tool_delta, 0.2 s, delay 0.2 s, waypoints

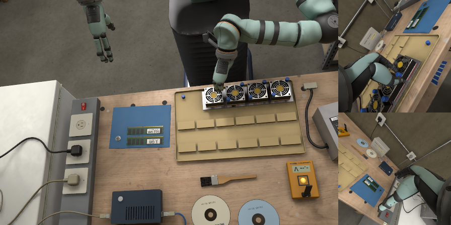R -291 655 497, 0 100 0, -3 0 -100, 81, tips 13 -10 103, 18 89 104, 3 90 105. L -18 956 496, 0 100 0, 30 0 96, 8, tips 12 -25 105, 13 -54 106, 6 -37 55. Camera 1900, -18 90 39, 98 20 0

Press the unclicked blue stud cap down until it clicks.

R500500500500500500500 L500498484500500499501t500500500i499500500m500500505
